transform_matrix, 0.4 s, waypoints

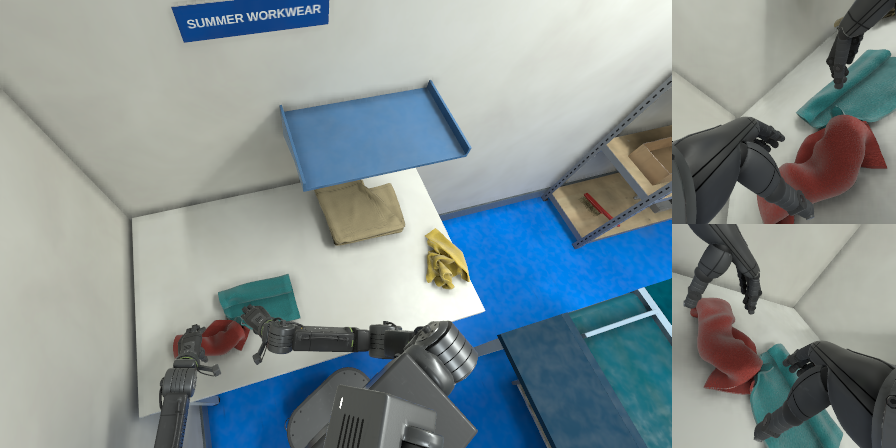R 469 44 92, 12 8 -99, 99 9 13, 77, tips 13 -5 105, 18 84 106, 3 83 106, -10 84 102, -23 79 90. L 522 190 91, 6 -9 -99, -89 44 -10, 79, tips 12 6 104, 18 -86 105, 3 -85 105, -11 -86 102, -23 -83 88. Base. Camera 170 49 1214, 32 -35 -88, -66 -75 6
right matrix: -0.102 0.988 0.118 0.469 0.993 0.094 0.078 0.044 0.066 0.125 -0.990 0.092; gripper: 0.077; thumb: 0.013 -0.005 0.105; index: 0.018 0.084 0.106; middle: 0.003 0.083 0.106; ring: -0.010 0.084 0.102; little: -0.023 0.079 0.090
left matrix: -0.444 -0.894 0.064 0.522 -0.895 0.438 -0.090 0.190 0.052 -0.098 -0.994 0.091; gripper: 0.079; thumb: 0.012 0.006 0.104; index: 0.018 -0.086 0.105; middle: 0.003 -0.085 0.105; ring: -0.011 -0.086 0.102; little: -0.023 -0.083 0.088
base: 0.000 0.000 0.000

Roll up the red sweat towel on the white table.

right matrix: -0.167 0.984 0.064 0.497 0.983 0.161 0.085 0.112 0.073 0.077 -0.994 0.084; gripper: 0.080; thumb: 0.013 -0.007 0.105; index: 0.018 0.086 0.106; middle: 0.003 0.085 0.105; ring: -0.010 0.086 0.102; little: -0.024 0.085 0.087
left matrix: -0.531 -0.847 0.030 0.569 -0.845 0.528 -0.082 0.240 0.054 -0.069 -0.996 0.080; gripper: 0.081; thumb: 0.012 0.011 0.104; index: 0.018 -0.089 0.105; middle: 0.003 -0.089 0.105; ring: -0.011 -0.090 0.102; little: -0.023 -0.088 0.086
